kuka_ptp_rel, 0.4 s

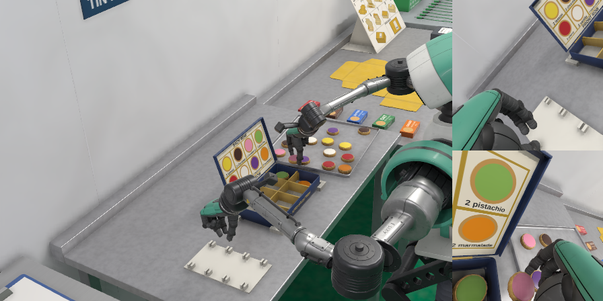R joints 94 38 -95 103 -129 94 -74, 545 -149 64, 0 0 -100, 76 -64 0, 25, tips 15 19 124, 15 74 126, 6 44 67, -10 41 59, -22 40 54. L joints 38 87 -28 112 88 -57 2, 485 359 130, 0 -1 -100, -93 36 0, 14, tips 15 -32 124, 23 -62 126, 7 -61 125, -10 -40 66, -21 -39 59. Torso joints 254. Base. Camera -230 1365 1089, 49 -71 -50, -84 -53 -7

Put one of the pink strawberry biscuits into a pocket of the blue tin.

R: PTP_REL {A1 -0.43, A2 -15.32, A3 0.87, A4 -10.77, A5 1.50, A6 3.16, A7 2.64}
R: GRIP(10.1)
L: PTP_REL {A1 -0.02, A2 0.02, A3 -0.01, A4 0.06, A5 -0.03, A6 0.03, A7 0.05}
L: GRIP(14.1)
